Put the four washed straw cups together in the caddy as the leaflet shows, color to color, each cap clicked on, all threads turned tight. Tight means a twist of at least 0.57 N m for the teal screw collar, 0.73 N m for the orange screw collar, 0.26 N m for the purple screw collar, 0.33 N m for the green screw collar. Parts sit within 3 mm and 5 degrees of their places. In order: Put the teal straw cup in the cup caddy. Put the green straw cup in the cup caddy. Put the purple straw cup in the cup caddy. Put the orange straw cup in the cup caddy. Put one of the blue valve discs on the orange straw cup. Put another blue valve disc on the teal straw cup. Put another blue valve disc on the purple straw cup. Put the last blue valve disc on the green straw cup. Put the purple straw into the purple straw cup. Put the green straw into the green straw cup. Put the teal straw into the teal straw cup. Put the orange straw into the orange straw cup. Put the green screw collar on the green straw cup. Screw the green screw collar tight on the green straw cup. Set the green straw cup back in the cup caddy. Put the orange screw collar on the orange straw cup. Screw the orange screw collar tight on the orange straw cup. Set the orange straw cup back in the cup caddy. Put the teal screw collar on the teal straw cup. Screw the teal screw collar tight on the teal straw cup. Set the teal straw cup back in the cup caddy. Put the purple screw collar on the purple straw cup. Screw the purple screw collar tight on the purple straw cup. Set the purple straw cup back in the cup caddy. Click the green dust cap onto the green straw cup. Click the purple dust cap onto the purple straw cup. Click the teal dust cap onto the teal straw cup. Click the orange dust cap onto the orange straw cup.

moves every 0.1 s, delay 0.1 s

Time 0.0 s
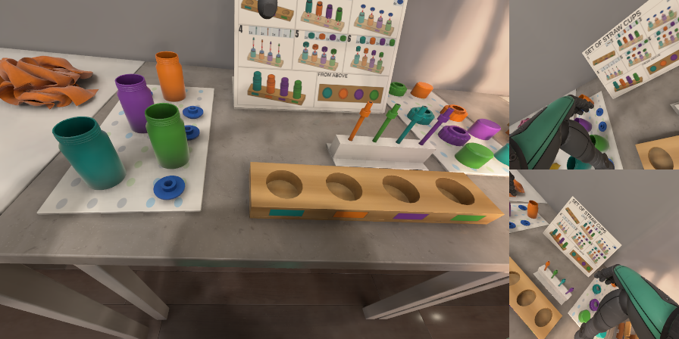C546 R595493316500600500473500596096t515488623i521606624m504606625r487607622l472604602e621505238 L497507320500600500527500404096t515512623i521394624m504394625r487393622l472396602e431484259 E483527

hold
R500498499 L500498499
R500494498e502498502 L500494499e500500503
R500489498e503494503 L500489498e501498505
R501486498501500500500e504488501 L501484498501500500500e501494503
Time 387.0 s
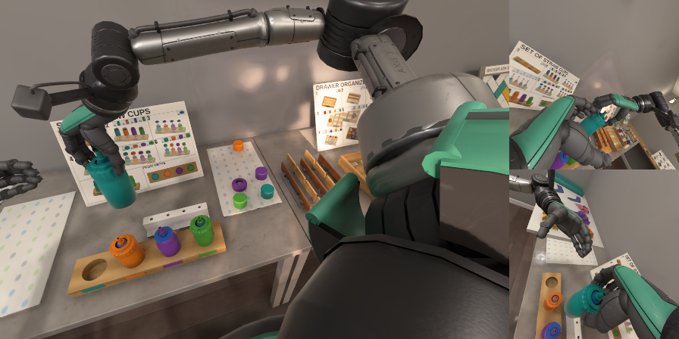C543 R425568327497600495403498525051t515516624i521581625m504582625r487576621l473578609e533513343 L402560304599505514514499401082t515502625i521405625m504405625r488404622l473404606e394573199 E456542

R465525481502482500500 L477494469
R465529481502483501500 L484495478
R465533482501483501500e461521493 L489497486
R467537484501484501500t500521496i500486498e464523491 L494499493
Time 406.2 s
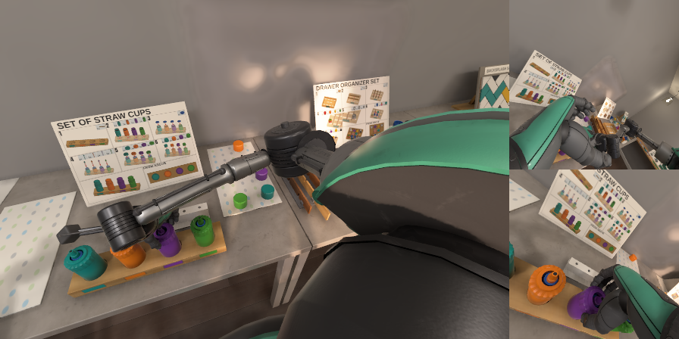C543 R437623325501600500482500598050t515514624i521577625m504580625r487574621l472574609e518564338 L390557289599504513513499401082t515502625i521405625m504405625r488404622l473404606e393570190 E456542

R500481500
R500486499
R500492500
hold
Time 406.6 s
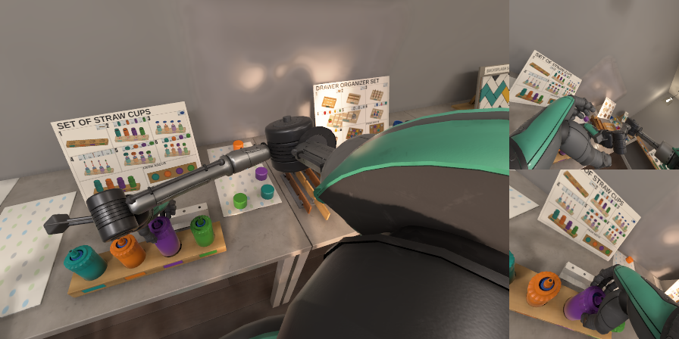C543 R437615325501600500482500598050t515514624i521577625m504580625r487574621l472574609e517562339 L390557289599504513513499401082t515502625i521405625m504405625r488404622l473404606e392570190 E456542

R500499500
hold
hold
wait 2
R500494500500499500500e501494503
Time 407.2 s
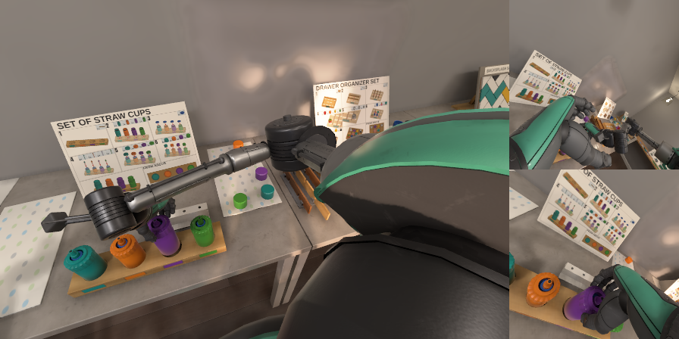C543 R437615325501600500482501598050t515514624i521577625m504580625r487574621l472574609e517562339 L390557289599504513513499401082t515502625i521405625m504405625r488404622l473404606e392570190 E456542

R500488500500496500500
R500486499500492500500
R501486498500488500500
R501485499500484500500
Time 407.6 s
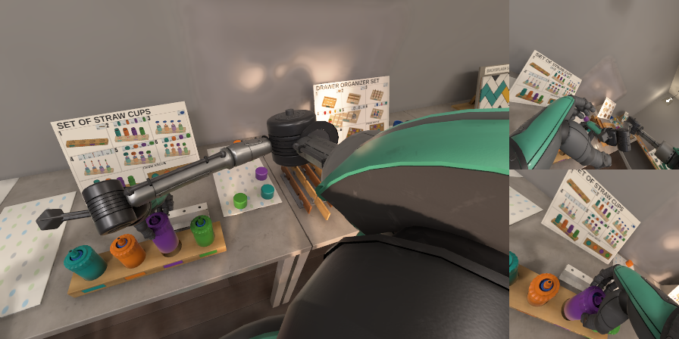C543 R437610325501600500473501596050t515514624i521577625m504580625r487574621l472574609e520558341 L390557289599504513513499401082t515502625i521405625m504405625r488404622l473404606e392570190 E456542

R500484499499482500500
R500485498499482500500
R500485498500482501500
R500486498500481501500e515488505
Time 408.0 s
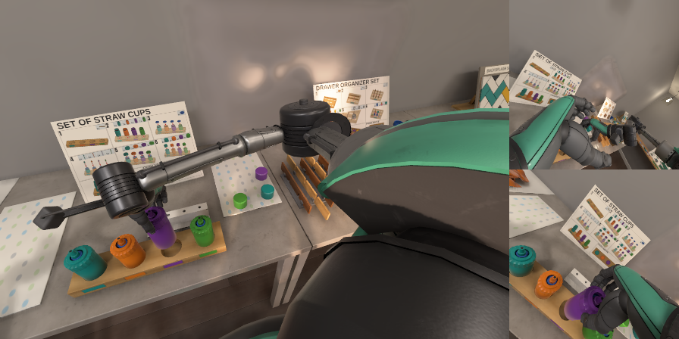C543 R437605324502600499452501588050t515514624i521577625m504580625r487574621l472574609e524555343 L390557289599504513513499401082t515502625i521405625m504405625r488404622l473404606e392570190 E456542

R501486498500481500500
R501486498500481500500
R500486498500482500500
R500487499499482500500
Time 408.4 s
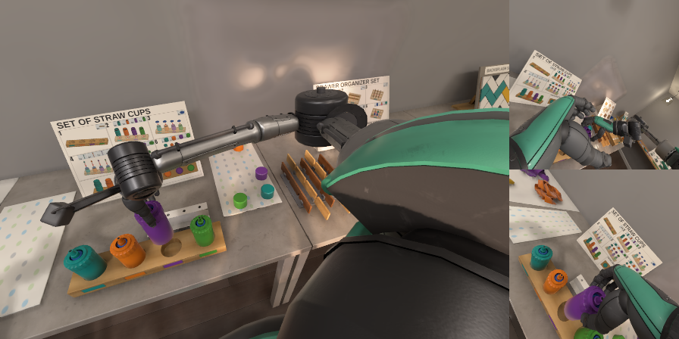C543 R437598323501600500429501570050t515514624i521577625m504580625r487574621l472574609e531550345 L390557289599504513513499401082t515502625i521405625m504405625r488404622l473404606e392570190 E456542

R500487499499482500500
R500487498500481500500
R501488498500481501500
R501487498500482501500
